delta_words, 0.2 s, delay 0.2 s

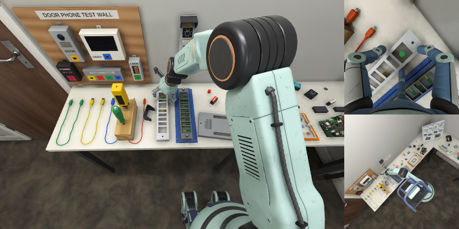R -45 632 513, -27 93 26, 93 18 32, 76, tips 0 -46 147, 40 23 147, -39 23 146. Base. Camera 682, 0 85 52, 100 0 0

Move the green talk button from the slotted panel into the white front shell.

R right 2 down 9 near 1 tipaway 5 tipleft 5 open 1t500500500i501500500m500500500
